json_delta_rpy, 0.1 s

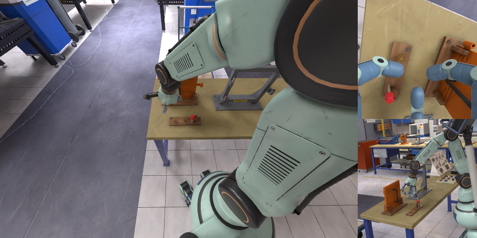R 421 65 186, 30 1 -95, 76 -61 23, 31, tips 0 -28 134, 19 11 132, -19 11 132. Base. Camera 37 180 658, 49 -23 -84, -43 -90 0

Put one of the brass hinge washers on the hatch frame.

{"arm": {"position": {"x": 0.0, "y": -6.6, "z": -16.3}, "rotation": {"roll": -1.7, "pitch": 0.9, "yaw": 1.6}, "grip": 0.21}}
